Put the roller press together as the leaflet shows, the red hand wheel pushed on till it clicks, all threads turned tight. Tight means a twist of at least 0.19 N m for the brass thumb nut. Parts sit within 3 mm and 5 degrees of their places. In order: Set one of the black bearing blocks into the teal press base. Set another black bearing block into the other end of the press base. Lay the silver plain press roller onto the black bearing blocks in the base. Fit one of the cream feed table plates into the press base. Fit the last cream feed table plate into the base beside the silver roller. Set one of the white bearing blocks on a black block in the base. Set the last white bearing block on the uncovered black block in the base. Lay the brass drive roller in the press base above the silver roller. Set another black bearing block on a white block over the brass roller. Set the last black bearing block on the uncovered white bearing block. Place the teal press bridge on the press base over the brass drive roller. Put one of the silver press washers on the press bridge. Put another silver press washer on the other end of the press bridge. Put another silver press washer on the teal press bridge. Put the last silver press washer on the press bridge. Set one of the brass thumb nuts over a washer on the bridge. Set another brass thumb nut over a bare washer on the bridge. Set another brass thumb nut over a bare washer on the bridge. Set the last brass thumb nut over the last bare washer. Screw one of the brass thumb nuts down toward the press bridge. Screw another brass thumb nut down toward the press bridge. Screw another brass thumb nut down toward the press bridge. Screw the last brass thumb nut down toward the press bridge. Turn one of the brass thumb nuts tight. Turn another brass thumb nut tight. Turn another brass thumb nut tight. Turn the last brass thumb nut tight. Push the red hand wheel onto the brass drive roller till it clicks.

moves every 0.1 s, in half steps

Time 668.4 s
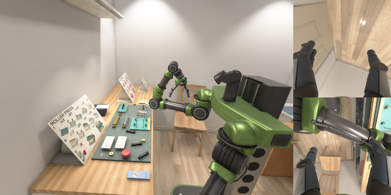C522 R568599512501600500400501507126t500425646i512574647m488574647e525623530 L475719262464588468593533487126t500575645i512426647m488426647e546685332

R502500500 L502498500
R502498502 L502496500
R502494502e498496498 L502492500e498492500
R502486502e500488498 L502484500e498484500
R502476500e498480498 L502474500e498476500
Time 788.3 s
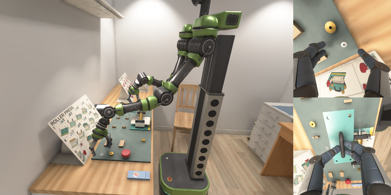C522 R478624519499600500600501495006t500489644i512512646m488512646e563594567 L437653417500600500436500424081t500549646i512451647m488451647e529580457

R575486386
R571494392500498498500
R565498402i500479490m500480490
R552498420
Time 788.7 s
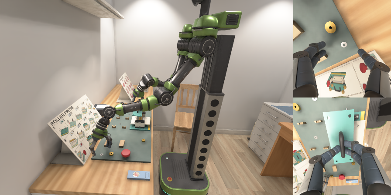C522 R488623502500600501600500495006t500489644i512512646m488512646e564593560 L437653417500600500436500424081t500549646i512451647m488451647e529580457

R540498441
R525498465
hold
hold
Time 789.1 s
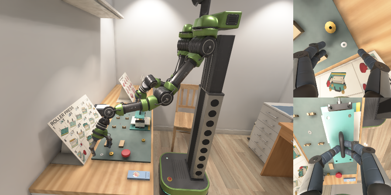C522 R492623496500600501600500495006t500489644i512512646m488512646e564592557 L437653417500600500436500424081t500549646i512451647m488451647e529580457

hold
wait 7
Lt500502500i500498500m500499500
Rt500522489i500479489m500479490 Lt500508501i500492501m500492501
Lt500514502i500483501m500485501
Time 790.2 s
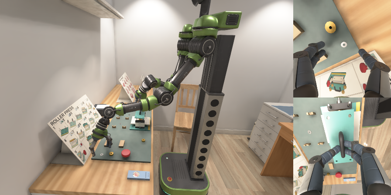C522 R492623496500600500600500495006t500489644i512512646m488512646e564592557 L437653417500600500436500424090t500554646i512447648m488447648e529580457

Lt500520500i500480500m500482500
Lt500518499m500482499
Lt500512498i500489498m500488498
hold
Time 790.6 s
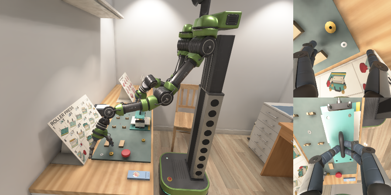C522 R492623496500600500600500495006t500489644i512511646m488512646e564592557 L437653417500600500436500424126t500574646i512428647m488427647e529580457

hold
Li500499500
R502498504
R502498510
R502500514498500498500
R504500516
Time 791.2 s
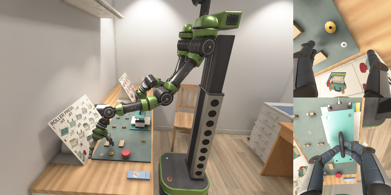C522 R492623496500600500600500495006t500489644i512511646m488512646e565592558 L437653417500600500436500424126t500575645i512426647m488426646e529580457

R505502518
R505502518500500498500
R503502518500500496500
R503502518
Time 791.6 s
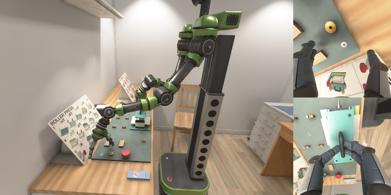C522 R492624499502600500600498495006t500489644i512511646m488512646e565593559 L437653417500600500436500424126t500575645i512426647m488426646e529580457

R503502518
R503502518500502498500
R503500518500502498500
R503500518
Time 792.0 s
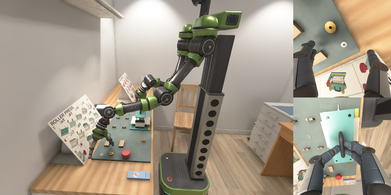C522 R492625501503600500600497495006t500489644i512511646m488512646e566593561 L437653417500600500436500424126t500575645i512426647m488426646e529580457

R502502514500500498500
R502506508
R504510504
R504512502
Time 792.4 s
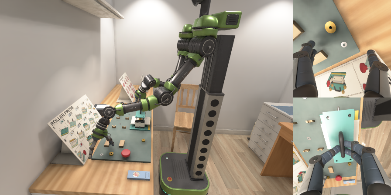C522 R492625503504600500600496495006t500489644i512511646m488512646e566593561 L437653417500600500436500424126t500575645i512426647m488426646e529580457

R504512502
R502512502
R502514502
R502514502
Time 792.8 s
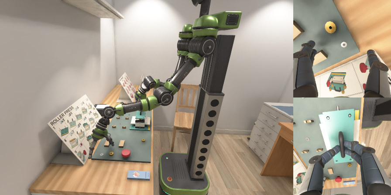C522 R493628503504600500600496495006t500489644i512511646m488512646e566593562 L437653417500600500436500424126t500575645i512426647m488426646e529580457

R502514502
R502512502
R502512502
R502512502
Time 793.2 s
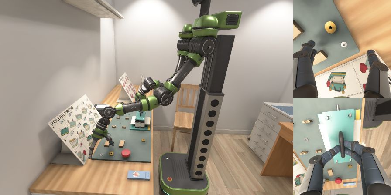C522 R492630503504600500600496495006t500489644i512511646m488512646e567594562 L437653417500600500436500424126t500575645i512426647m488426646e529580457

R502512502
R502508502
hold
hold
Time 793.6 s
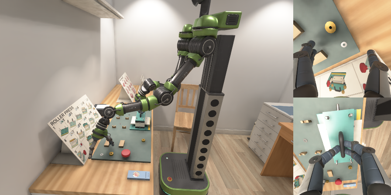C522 R492632503504600500600496495006t500489644i512511646m488512646e567594563 L437653417500600500436500424126t500575645i512426647m488426646e529580457

hold
Rt500516493i500485493m500485493 L502508500t500495500i500505500m500506500
Rt500505498i500495498m500495498 L502518500500502500500t500488500i500512500m500513500
R502496502t500499500i500501500m500501500 L504520500t500488500m500512500
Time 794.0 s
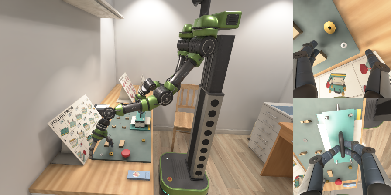C522 R492632503504600500600496495007t500488645i512512646m488512646e567594563 L436655417500600500435500424121t500570646i512431647m488432647e528579457

R502494502t500498500i500502500m500502500 L504512502t500489500i500510500m500511500
R500476504t500497500i500503500m500503500 Lt500489500i500511500m500512500
R496458512t500496500i500504500m500504500 Lt500489500i500511500m500512500
R477452539500504502500t500494500i500506500m500506500 Lt500489500i500511500m500512500
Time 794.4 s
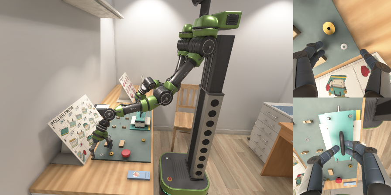C522 R492629503504600500600496495015t500484645i512516646m488516647e567594562 L437656417500600500435500424089t500554646i512447647m488449647e528579456

R458460569500506502500 Lt500489499i500511500m500512496
R439484594500510502500t500496500 Lt500489494i500511495m500512491
R431510608500510504500 Lt500488490i500511492m500513486
R429540610500510504500 Lt500487485i500513485m500512487
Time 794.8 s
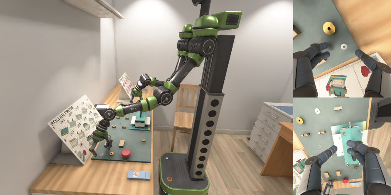C522 R483627517503600499599497490024t500479645i512520646m488520647e565594566 L437656417500600500435500424059t500539639i512461641m488465636e528579456

R433564606500510504500 Lt500488489i500511488m500511492
R439586598502508504500 Lt500489493i500510492m500510497
R443598590502508504500 Lt500490497i500510496m500507499
R446604584500508504500 Lt500494499i500509499m500506500
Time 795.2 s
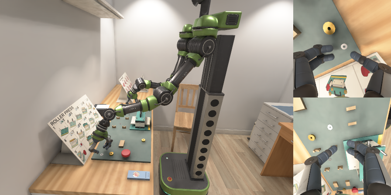C522 R472640532502600500599498486024t500479645i512520646m488520647e564595571 L437656417500600500435500424034t500526630i512474631m488476631e528579456

R450604577500508504500 Lt500494499i500506499m500505499
R460588565 Lt500495500i500505500m500504500
R469568551500504504500 Lt500497499i500501499m500502499
R483540533 Lt500493497i500506498m500506498
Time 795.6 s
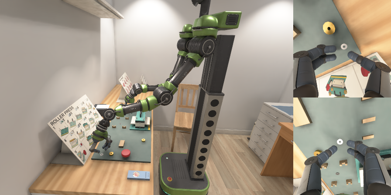C522 R466652541501600500598499483024t500479645i512520646m488520647e563595573 L437656417500600500435500424025t500521629i512479631m488480631e528579456

R492520516 Lt500498499i500502499m500502499
Lt500494498i500505499m500504499
Lt500502502i500499501m500498501
Li500499501
hold
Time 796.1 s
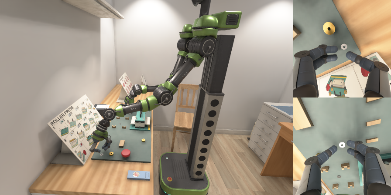C522 R465655543500600500598500482024t500479645i512520646m488520647e562595574 L437656417500600500435500424021t500519629i512481630m488481630e528579456

Lm500499501
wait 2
Rt500492503i500508502m500508502
Rt500475506i500524505m500524505
Rt500461504i500543503m500543503
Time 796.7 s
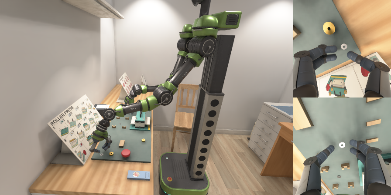C522 R465655543500600500598500482051t500465650i512533650m488533650e562595574 L437656417500600500435500424022t500520629i512481630m488481631e528579456

Rt500455498i500545498m500545498
Ri500533495m500533495
Rt500481495
Ri500507498
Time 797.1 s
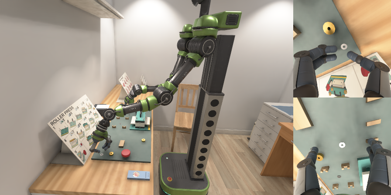C522 R465655543500600500598500482126t500427646i512572647m488572647e562595574 L437656417500600500435500424022t500520629i512481630m488481631e528579456

hold
L502498502
L502502500
L502506498
L504510496500498502500
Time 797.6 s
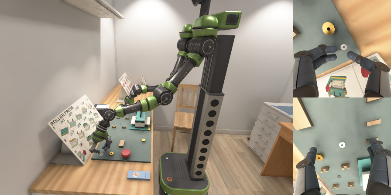C522 R465655543500600500598500482126t500425645i512574647m488573647e562595574 L437657417500600500435500424022t500520629i512481630m488481631e528579456

L504510496
L504512496
L504512498
L504512498
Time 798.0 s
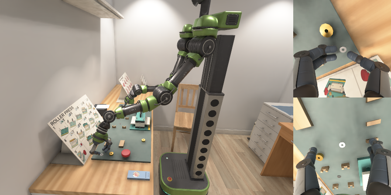C522 R465655543500600500598500482126t500425645i512574647m488573647e562595574 L437660416500600500435500424022t500520629i512481630m488481631e527578456

L502512500
L502512502
L502512502
L502512502500500500500
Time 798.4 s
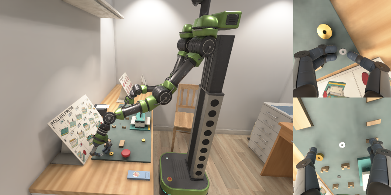C522 R465655543500600500598500482126t500425645i512574647m488573647e562595574 L437662416499600500436500424022t500520629i512481630m488481631e526577455

L502512502
L504514502
L504496502
hold
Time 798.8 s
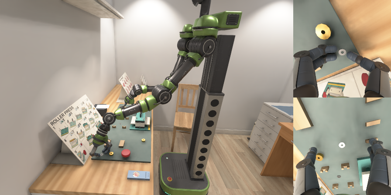C522 R465655543500600500598500482126t500425645i512574647m488573647e562595574 L437662415499600500436499424021t500519628i512481630m488481631e525576455

Lt500502502
hold
hold
Lt500502501
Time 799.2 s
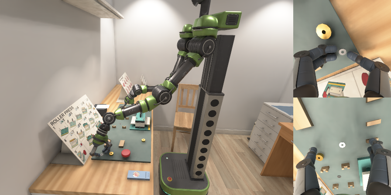C522 R465655543500600500598500482126t500425645i512574647m488573647e562595574 L437662415499600500436500424022t500520630i512481630m488481631e526577455

R502500502t500506500i500494500m500494500 L504498502t500502501
R502506502t500512500i500488500m500488500 L506500502
R504510502t500512500i500489500 L506502504t500495500i500504500m500505500
Rt500511499i500489499m500490499 L506504504
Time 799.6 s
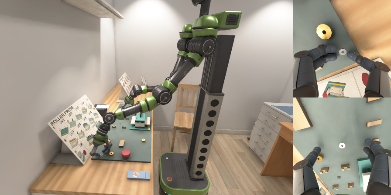C522 R465656543500600500598500482109t500437646i512562647m488562647e562595574 L437662416499600500436499424019t500519630i512482630m488483631e526577455

Rt500511500i500489500m500489500 Li500505501m500505500
Rt500512500i500489500m500489500 L506506504t500495500i500505501m500505500
Rt500512500i500488500m500488500 Lt500495500i500505500m500505500
Rt500512498i500489498m500489498 L506504504502500498500t500495500i500506500m500505500
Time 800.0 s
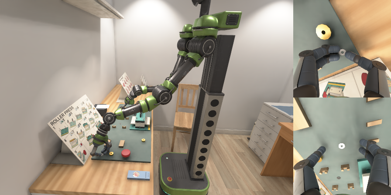C522 R466656543500600500598500482082t500450646i512549647m488549647e563595574 L437662415499600500435499424009t500514629i512488631m488488631e526577455

Rt500512493i500489494m500489494 Lt500495500i500506500m500505500
Rt500513487i500488488m500488488 Lt500495500i500505500m500505500
Rt500512486i500487486m500487486 L508498508i500505500m500505500
Rt500511490i500489489m500489489 L516480516t500499500i500502499m500501499
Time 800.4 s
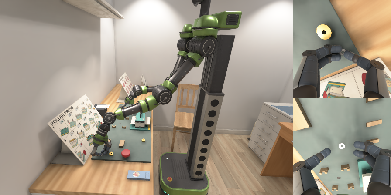C522 R466656543500600500598500482054t500464635i512535636m488535636e563595574 L437662415500600500435500424004t500512630i512491632m488491632e526577455

Rt500511495i500489494m500489494 L529464531t500497498i500503498m500503498
Rt500510498i500490498m500490498 L548452555t500496497i500503497m500502497
R502498502t500506500i500495500m500495500 L566450580
Rt500505500i500495500m500495500 L581454596t500496497
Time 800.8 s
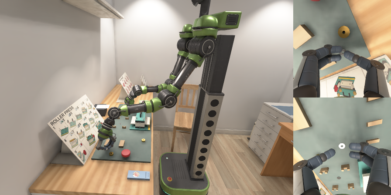C522 R465657543500600500598500482030t500476630i512523631m488523631e563595574 L444656424500600500436500424004t500512630i512492631m488492631e536585460

Rt500501500i500499500m500499500 L587456603500498500500m500502499
Rt500503498i500497499m500497499 L589458605
Rt500501500i500499500m500499500 L589460603
Rt500503499i500498499m500498499 L589460603500498498500
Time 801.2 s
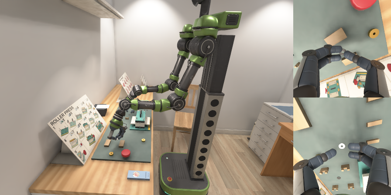C522 R465657543500600500598500482026t500479629i512521630m488521630e562595574 L458650440499600500436500423004t500512630i512492631m488491631e553594468

Rt500503499i500498499m500498499 L589460603
Rt500500501i500500501m500500501 L589460605
Rt500501500i500499500m500499500 L589460605500498498500
Rt500499501i500501501m500501501 L589460605
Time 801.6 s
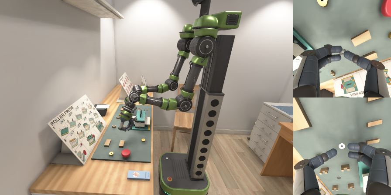C522 R465656543500600500598500482023t500480629i512520630m488520630e562595574 L471644456500600500437500422004t500512630i512492631m488491631e567598473

Rt500502499i500498499m500498499 L589460603
Rt500500501i500499500m500499500 L589460603502498500500
L589460603
Rt500499501 L589460603502498500500
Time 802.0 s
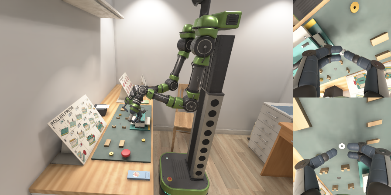C522 R465657543500600500598500482022t500480630i512519630m488519630e562595574 L485637472499600500438499422004t500512630i512492631m488491631e579599475

L585462600502498498500
L575470590
L560478572500498498500
L539488547
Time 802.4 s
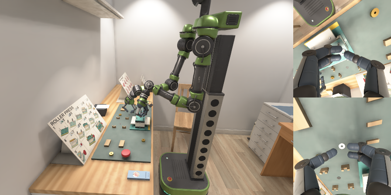C522 R465656543500600500598500482023t500480630i512519630m488519630e562595574 L496633485500600500438500421004t500512630i512492631m488491631e586599474

hold
hold
hold
hold
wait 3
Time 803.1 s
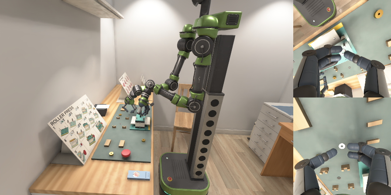C522 R465657543500600500598500482023t500480630i512519630m488519630e562595574 L497633487500600500439500421004t500512630i512492631m488491631e587599473

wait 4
L506508494
L510514488
L512518488t500495497i500502499
L508514492500498502500
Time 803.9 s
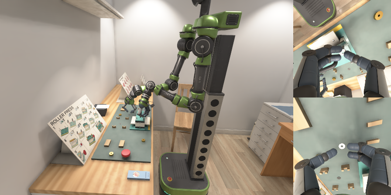C522 R465657543500600500598500482023t500480630i512519630m488519630e562595574 L498635485500600500439500421004t500512629i512492631m488491631e589599473

L506512496
L502510498
L502510500
L502508502
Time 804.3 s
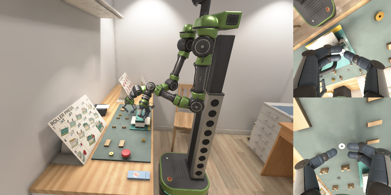C522 R465657543500600500598500482023t500480630i512519630m488519630e562595574 L498636485499600500439500420004t500512629i512491631m488491631e590599472

L502506502
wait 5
L502500500
hold
hold
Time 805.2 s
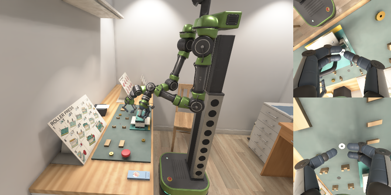C522 R465657543500600500598500482023t500480630i512519630m488519630e562595574 L498637485499600500439500420004t500512629i512491631m488491631e590599472

R502500500
R502506498
R502510498
R504512496
R504514496502500498500
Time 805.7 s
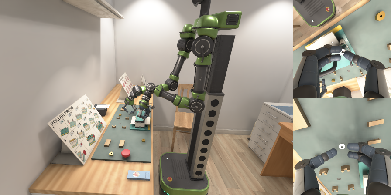C522 R465658543500600500598500482023t500480630i512519630m488519630e562595573 L498637485499600500439500420004t500512629i512491631m488491631e590599472

R504514496
R502514498
R502514500500500500500
R502514500
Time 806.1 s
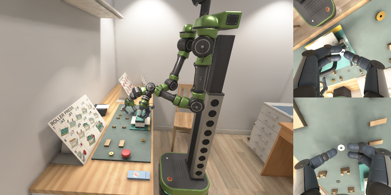C522 R466660542501600501598499482023t500480630i512519630m488519630e561594573 L498637485499600500439500420004t500512629i512491631m488491631e590599472

R502514500 L502498500
R502516500
R502516500
R502514500
